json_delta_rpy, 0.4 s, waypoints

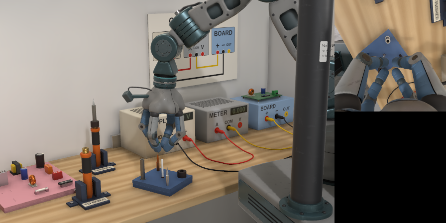R 426 284 109, 6 7 -100, 72 -69 -1, 16, tips 0 -17 156, 18 0 156, 0 18 156, -18 0 156. Base. Camera -683 594 477, 93 -28 -23, -29 -96 -2

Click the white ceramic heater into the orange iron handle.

{"arm": {"position": {"x": -10.1, "y": 5.7, "z": -3.9}, "rotation": {"roll": -4.1, "pitch": 3.3, "yaw": 0.3}, "grip": 0.08, "thumb": {"thumb_x": 0.0, "thumb_y": -1.1, "thumb_z": 0.9}, "index": {"index_x": 0.2, "index_y": 0.0, "index_z": 0.7}, "middle": {"middle_x": 0.0, "middle_y": 0.5, "middle_z": 0.8}, "ring": {"ring_x": -0.2, "ring_y": 0.0, "ring_z": 0.7}}, "base": {"forward": 0.2, "left": 0.0, "turn_left": 0.0}}
